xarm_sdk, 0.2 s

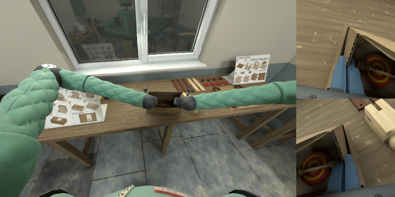R 691 -241 124, 75 -3 -66, -9 -99 -6, 2. L 699 -7 125, 75 -1 -66, 4 -100 6, 2. Base. Head 0 43. Camera 146 -3 666, 73 0 -69, 0 -100 0
right.set_servo_cartesian([690.6, -240.5, 124.1, -174.5, -48.8, -9.5])
right.set_gripper_position(15)
left.set_servo_cartesian([699.5, -7.0, 124.9, 174.7, -48.7, 6.2])
left.set_gripper_position(15)
base.move(0.0, 0.0, 0.0)
head.move(0.0, 42.9)

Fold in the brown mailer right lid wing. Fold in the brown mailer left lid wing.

right.set_servo_cartesian([688.8, -239.5, 119.9, -173.8, -50.1, -9.8])
right.set_gripper_position(0)
left.set_servo_cartesian([697.0, -7.9, 119.7, 174.6, -50.5, 6.3])
left.set_gripper_position(3)
base.move(-0.1, -0.1, 0.0)
